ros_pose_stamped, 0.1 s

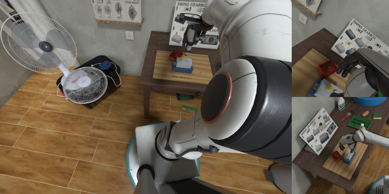R 540 -186 910, 1 1 -100, 95 -30 0, 58, tips 21 26 176, 33 106 178, 9 106 178, -14 58 88, -31 56 81. Camera 7 145 1307, 50 -8 -86, -15 -99 0
pose: {position: {x: 0.5404, y: -0.1855, z: 0.9095}, orientation: {x: -0.807, y: -0.591, z: -0.005, w: 0.002}}
gripper: {position: 0.0585}
thumb: {thumb_x: 0.0214, thumb_y: 0.0263, thumb_z: 0.1764}
index: {index_x: 0.0335, index_y: 0.1057, index_z: 0.1779}
middle: {middle_x: 0.0090, middle_y: 0.1065, middle_z: 0.1778}
ring: {ring_x: -0.0138, ring_y: 0.0577, ring_z: 0.0877}
little: {little_x: -0.0309, little_y: 0.0558, little_z: 0.0810}

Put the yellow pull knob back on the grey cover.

pose: {position: {x: 0.5405, y: -0.1857, z: 0.9431}, orientation: {x: -0.807, y: -0.591, z: 0.002, w: 0.002}}
gripper: {position: 0.0606}
thumb: {thumb_x: 0.0215, thumb_y: 0.0260, thumb_z: 0.1764}
index: {index_x: 0.0333, index_y: 0.1069, index_z: 0.1778}
middle: {middle_x: 0.0090, middle_y: 0.1077, middle_z: 0.1779}
ring: {ring_x: -0.0141, ring_y: 0.0562, ring_z: 0.0913}
little: {little_x: -0.0307, little_y: 0.0565, little_z: 0.0834}
